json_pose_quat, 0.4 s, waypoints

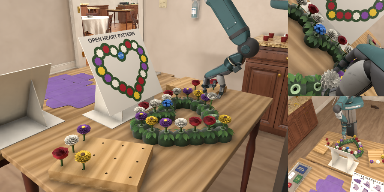R 298 -119 116, 0 0 -100, 87 -50 0, 26, tips 15 17 124, 15 72 126, 7 44 65. Camera 491 875 506, 9 -92 -38, -100 -9 -1
{"arm": {"position": [0.298, -0.119, 0.116], "rotation": [0.002, 0.866, 0.501, 0.001], "gripper": 0.026, "thumb": [0.015, 0.017, 0.124], "index": [0.015, 0.072, 0.126], "middle": [0.007, 0.044, 0.065]}}

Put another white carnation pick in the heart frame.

{"arm": {"position": [0.299, -0.120, 0.089], "rotation": [0.002, 0.866, 0.500, 0.000], "gripper": 0.012, "thumb": [0.015, 0.023, 0.124], "index": [0.016, 0.066, 0.125]}}
